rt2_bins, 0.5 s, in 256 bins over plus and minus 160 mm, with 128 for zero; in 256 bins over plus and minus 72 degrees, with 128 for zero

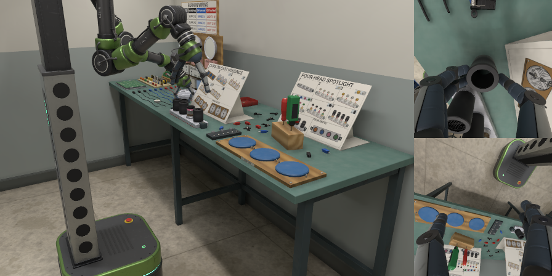R 279 -478 1129, 4 13 -99, -46 88 10, 126, tips 0 -75 146, 12 74 147, -12 74 147. L 602 323 858, -4 1 -100, 94 -35 -4, 47, tips 0 33 145, 12 -32 146, -12 -31 146. Base. Camera -251 -1620 1380, 43 83 -34, 88 -47 -2

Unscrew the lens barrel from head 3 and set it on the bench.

0 128 128 128 128 128 128 0 128 128 128 128 128 128 128 128 128 128 128 128 128 128 128 148 128 142 131 128 115 130 128 116 130 128 128 128
